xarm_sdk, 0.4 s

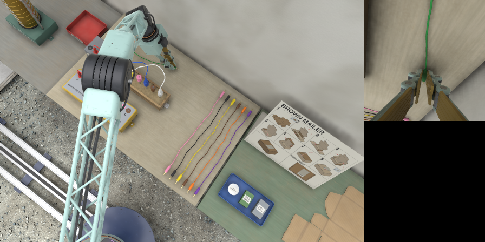R 980 330 29, 14 -45 -88, 96 29 0, 11. Camera 419 0 1282, 26 8 -96, 58 -81 9
arm.set_servo_cartesian([980.0, 329.6, 29.5, 179.9, 28.1, 106.9])
arm.set_gripper_position(54)

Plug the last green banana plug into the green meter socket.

arm.set_servo_cartesian([978.1, 329.8, 44.4, 179.8, 28.0, 106.9])
arm.set_gripper_position(0)
